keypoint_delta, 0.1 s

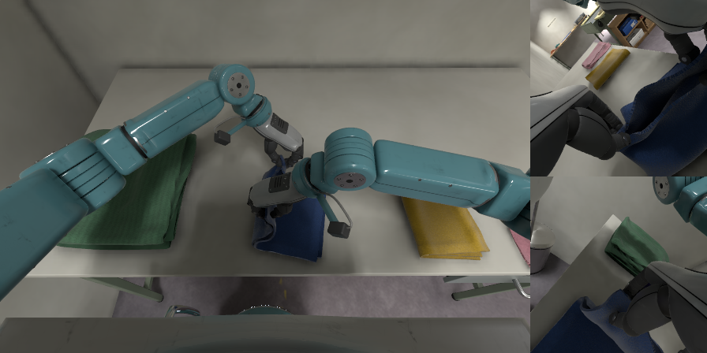R 11 470 207, 0 100 0, -98 0 17, 1, tips 10 41 123, 17 58 125, 4 58 125. L 40 474 343, 0 100 0, -98 0 18, 0, tips 16 -42 122, 16 -58 125, 4 -55 124. Base. Head 0 57. Camera 1375, 0 84 54, 100 0 0

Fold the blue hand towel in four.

R515515496496500501505500500t508527487i503479490m501490496 L514516496500500500500500500t503476488i504521491m501508496 B500500500
